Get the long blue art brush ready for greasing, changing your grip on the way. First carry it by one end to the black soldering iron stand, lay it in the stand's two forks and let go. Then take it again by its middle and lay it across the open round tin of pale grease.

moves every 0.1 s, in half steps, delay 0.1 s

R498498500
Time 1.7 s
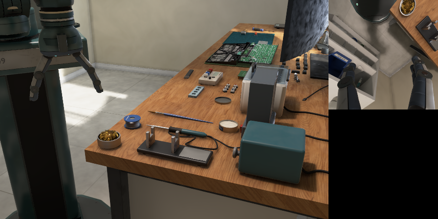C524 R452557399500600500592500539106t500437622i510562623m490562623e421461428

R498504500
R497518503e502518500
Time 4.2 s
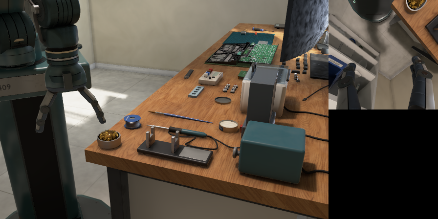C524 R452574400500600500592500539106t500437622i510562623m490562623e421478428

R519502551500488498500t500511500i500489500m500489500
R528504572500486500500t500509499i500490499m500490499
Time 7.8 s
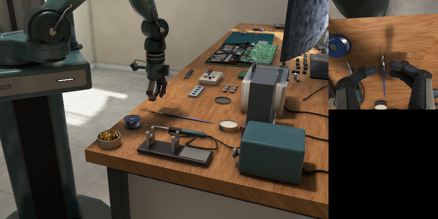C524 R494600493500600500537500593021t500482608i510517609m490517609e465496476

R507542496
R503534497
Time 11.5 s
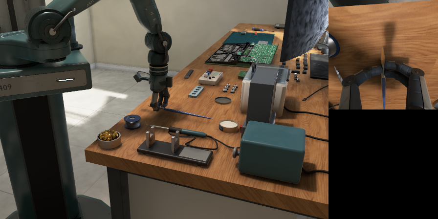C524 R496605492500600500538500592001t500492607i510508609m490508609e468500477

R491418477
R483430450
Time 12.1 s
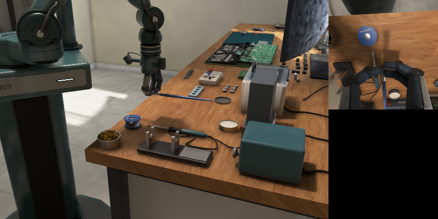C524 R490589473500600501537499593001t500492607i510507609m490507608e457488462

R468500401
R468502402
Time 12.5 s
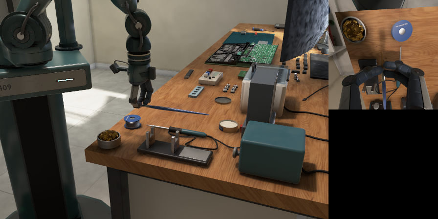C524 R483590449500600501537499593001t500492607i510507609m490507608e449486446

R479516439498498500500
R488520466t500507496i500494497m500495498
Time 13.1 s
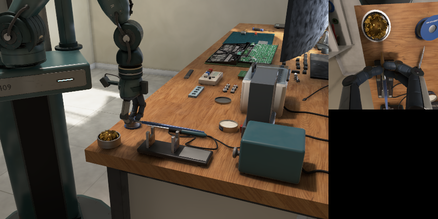C524 R480594439499600500537500593001t500492608i510507609m490507609e450488440

R498500502500500498500
hold
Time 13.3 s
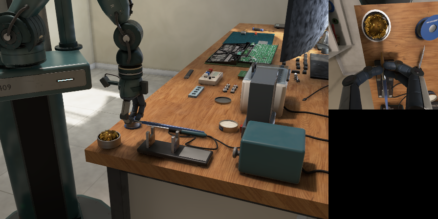C524 R480594439500600500537500593001t500492608i510507609m490507609e450488440

hold
R496498501
hold
R502500500500502500500
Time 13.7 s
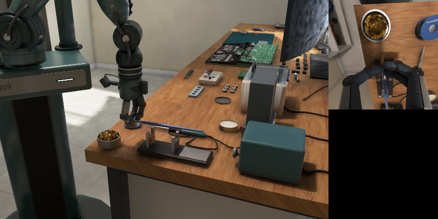C524 R480594440500600500537500593001t500492608i510507609m490507609e450488440

R508502498500504500500
R510510498500504500500
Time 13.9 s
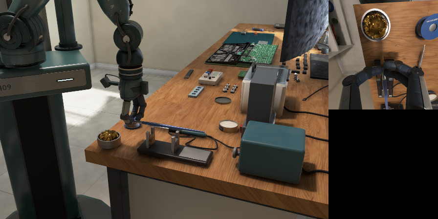C524 R481595439500600500538500593001t500492608i510507609m490507609e451488440

R509522496500506500500
R505528497
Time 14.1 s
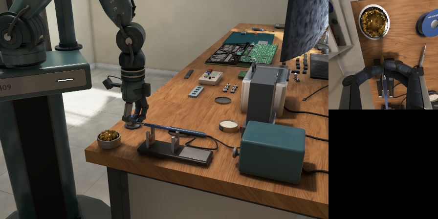C524 R482597439500600500540500592001t500492608i510507609m490507609e454490440

R500526500
R498518502
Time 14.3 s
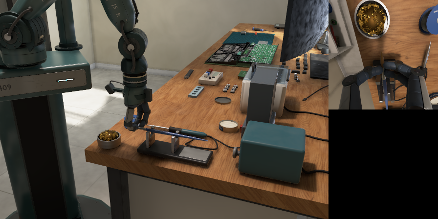C524 R483600439500600500540500592001t500492608i510507609m490507609e455491440

R498510500
R498506500
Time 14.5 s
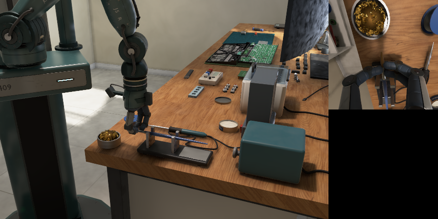C524 R483602439500600500540500592001t500492608i510507609m490507609e457493440

hold
hold
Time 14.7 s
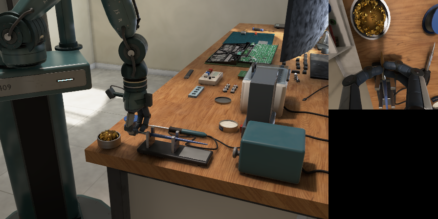C524 R483602439500600500540500592001t500492608i510507609m490507609e457494440

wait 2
Rt500505497i500496498m500495497
Rt500502499i500499499m500498499
Rt500499500i500501500m500501500
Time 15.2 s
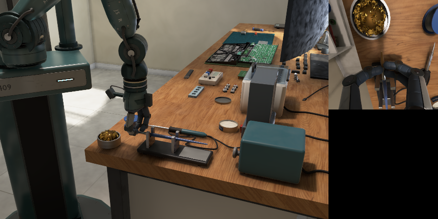C524 R483602439500600500540500592001t500492608i510507609m490507609e457494440

Rt500498500i500502500m500502500
Rt500496500i500504500m500504500
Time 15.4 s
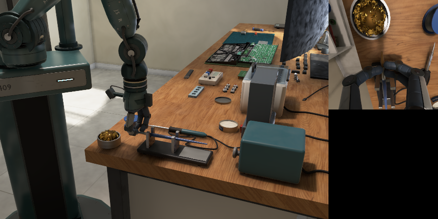C524 R483602439500600500540500592001t500492608i510508609m490508609e457494440

Rt500495500i500505500m500505500
Rt500492500i500508500m500508500
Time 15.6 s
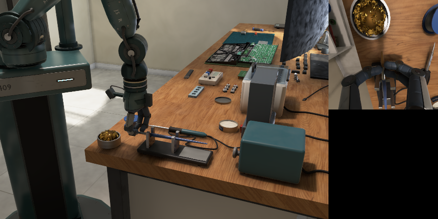C524 R483602439500600500540500592004t500490608i510509609m490509609e457494440

hold
hold
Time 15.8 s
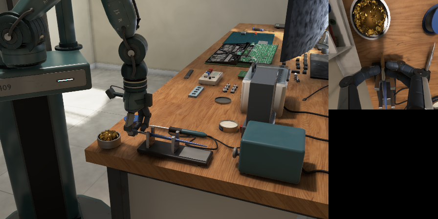C524 R483602439500600500540500592011t500487608i510512609m490512609e457494440

hold
hold
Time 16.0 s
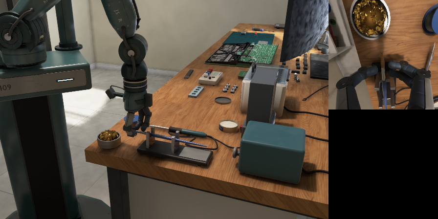C524 R483602439500600500540500592019t500483608i510516609m490516609e457494440

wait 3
R498488500
R500476500
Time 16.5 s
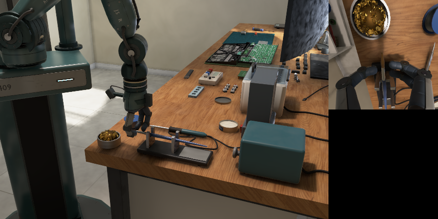C524 R483602439500600500540500592020t500482608i510517609m490517609e457494440

R509464496
R526458488
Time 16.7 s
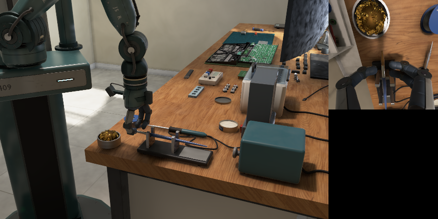C524 R483599438500600500540500592020t500482608i510517609m490517609e455491440

R547472482
R562490476
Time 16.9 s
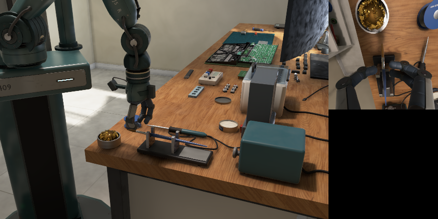C524 R486595437500600500540500592020t500482608i510517609m490517609e454490439

R558500475
R545502480
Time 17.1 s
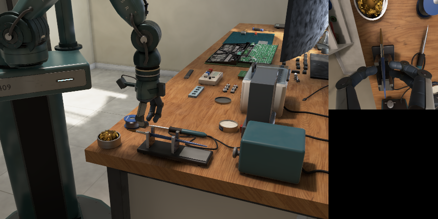C524 R493594435500600500540500592020t500482608i510517609m490517609e457492438

R526504488
R511506495
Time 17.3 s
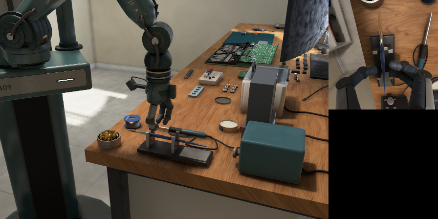C524 R498594432499600500540500592020t500482608i510517609m490517609e460495437

R504504499
hold
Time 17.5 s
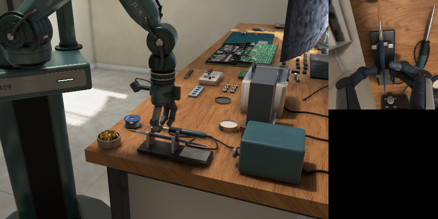C524 R500595431500600500540500592020t500482608i510517609m490517609e462496437

hold
hold
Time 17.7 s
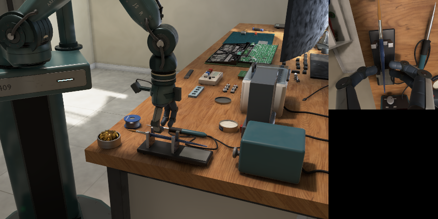C524 R500595431500600500540500592020t500482608i510517609m490517609e462496437

hold
hold
R497498503
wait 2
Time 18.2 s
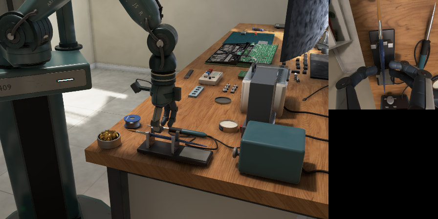C524 R500595432500600500540500592020t500482608i510517609m490517609e461496437

hold
R498510500
R500520500
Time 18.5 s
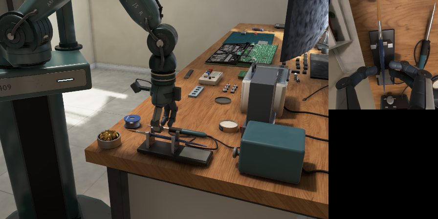C524 R500596432500600500540500592020t500482608i510517609m490517609e461496437

R500524500
R498524500
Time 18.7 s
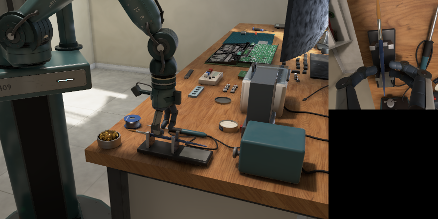C524 R500599431500600500540500592020t500482608i510517609m490517609e464498437

R498520500
R498512500
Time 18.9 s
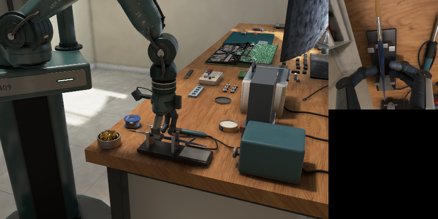C524 R500601431500600500540500592020t500482608i510517609m490517609e464499437

R498504500
R498500500500498500500
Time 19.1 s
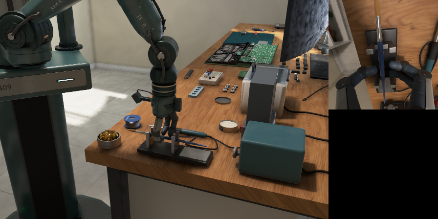C524 R501602431500600500540500592020t500482608i510517609m490517609e465500437

hold
Rt500505500i500496500m500496500
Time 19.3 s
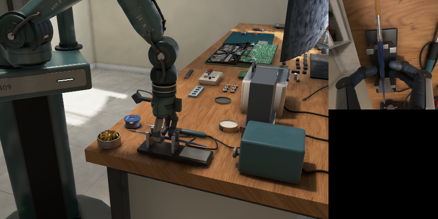C524 R501603431500600500539500592020t500482608i510517609m490517609e465500436

Rt500506500i500495500m500495500
Rm500495500
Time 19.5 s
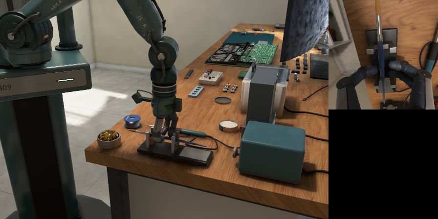C524 R501603431500600500539500592017t500484608i510515609m490516609e465500436

Rt500504500i500495500m500495500
Ri500495500m500495500
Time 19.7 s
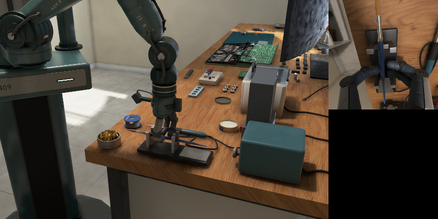C524 R501603431500600500539500592010t500488608i510512609m490512609e465500436

Rt500502500i500495500m500495500
Rt500503500i500495500m500495500
